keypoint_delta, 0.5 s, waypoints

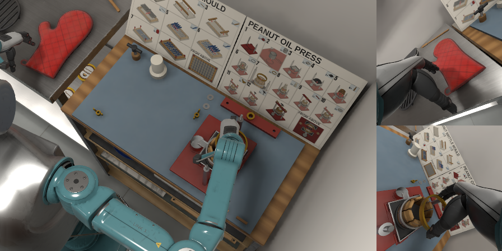R 114 1177 434, 13 99 -2, 9 0 100, 89, tips 6 -7 123, 22 96 125, 4 97 127. L -585 1265 787, 0 100 0, -42 0 -91, 96, tips 15 12 123, 21 -106 124, 4 -106 125. Base. Camera 1387, -1 92 38, 100 1 0

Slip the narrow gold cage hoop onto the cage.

R479526504499500514497500486t501517503i500495501m500487500 L501499500t500500500m500500500 B500499500
